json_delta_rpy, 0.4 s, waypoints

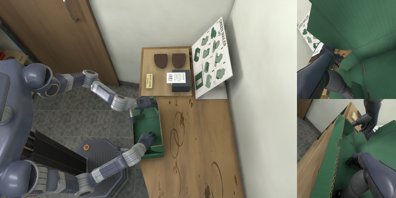R 505 -32 878, 22 -6 -97, 33 94 2, 73, tips 15 3 124, 21 91 125, 4 90 125, -13 91 121, -28 92 108. L 525 165 903, 11 3 -99, -95 -28 -11, 96, tips 15 7 124, 21 -112 121, 4 -103 125, -12 -101 122, -28 -101 104. Base. Camera 564 -340 2022, -2 46 -89, 99 -11 -8

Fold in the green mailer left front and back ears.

{"right": {"position": {"x": -1.1, "y": -1.4, "z": -17.5}, "rotation": {"roll": 0.6, "pitch": 0.6, "yaw": 0.1}, "grip": 0.60, "thumb": {"thumb_x": 6.0, "thumb_y": 9.0, "thumb_z": 1.0}, "index": {"index_x": 0.1, "index_y": -1.5, "index_z": 0.6}, "middle": {"middle_x": 0.2, "middle_y": 0.0, "middle_z": 0.0}, "ring": {"ring_x": 0.0, "ring_y": 0.2, "ring_z": 0.0}, "little": {"little_x": 0.1, "little_y": 0.2, "little_z": 0.4}}, "left": {"position": {"x": -8.6, "y": -5.2, "z": -3.8}, "rotation": {"roll": -0.7, "pitch": 3.5, "yaw": -5.9}, "thumb": {"thumb_x": 0.3, "thumb_y": -2.6, "thumb_z": 0.2}, "index": {"index_x": 0.0, "index_y": 1.9, "index_z": 0.3}, "ring": {"ring_x": 0.0, "ring_y": 3.2, "ring_z": -0.1}, "little": {"little_x": 0.1, "little_y": 2.9, "little_z": 1.5}}, "base": {"forward": 0.1, "left": -0.1, "turn_left": 0.0}}
